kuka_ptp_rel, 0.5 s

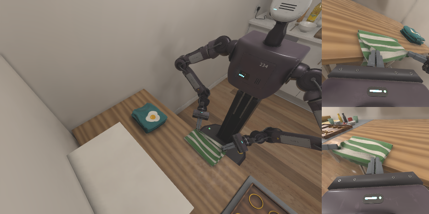R joints 34 51 -122 109 66 -12 42, 359 -100 823, 82 48 -31, 50 -87 -1, 2. L joints 35 54 -122 110 64 -11 63, 363 107 828, 82 -49 -31, -39 -86 33, 2. Torso joints 766. Base. Camera 931 190 1725, -42 -51 -75, -75 66 -3

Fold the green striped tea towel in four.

R: PTP_REL {A1 -3.97, A2 -1.05, A3 1.41, A4 -2.78, A5 2.55, A6 3.71, A7 -0.62}
R: GRIP(0.0)
L: PTP_REL {A1 -2.00, A2 -1.26, A3 0.00, A4 -3.29, A5 2.05, A6 2.81, A7 1.40}
L: GRIP(24.3)
